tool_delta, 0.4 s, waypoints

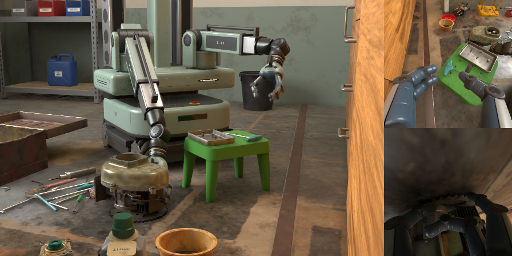R -137 569 1508, -9 77 -63, 91 -19 -36, 22, tips 0 -28 133, 12 45 150, -12 -22 98. L 263 244 1697, -33 68 -65, -89 0 46, 40, tips 0 29 145, 12 -28 147, -12 -28 147. Camera 585, 0 21 98, 100 0 0

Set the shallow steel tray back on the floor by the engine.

R496498507501499500499t500498502i500493501m500500500 L500500500500500500499t500500500i500500500m500500500
